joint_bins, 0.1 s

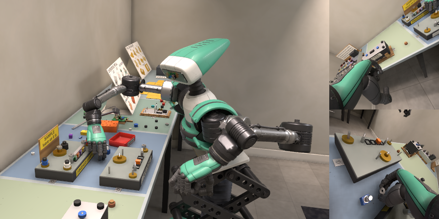R joints 111 29 -94 90 119 -60 -48, 520 31 15, 0 0 -100, -18 98 0, 14, tips 15 29 125, 24 58 126, 6 59 125, -10 41 64, -21 39 58. L joints 96 136 -63 105 126 -75 -36, 283 580 167, 1 0 -100, -99 16 -1, 23, tips 16 -20 107, 17 -73 108, 6 -43 74, -10 -40 66, -22 -39 60. Torso joints 114. Base. Camera 509 1290 663, -19 -93 -33, -98 18 5

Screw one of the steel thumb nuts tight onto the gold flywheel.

130 128 130 128 129 126 129 1 128 128 128 128 127 128 128 128 128 128 128 127 128 128 127 128 128 128 128 128 128 128 61 128 128 128 128 128 128 128 128 128 128 128 128 128 128 128 128 128 128 128
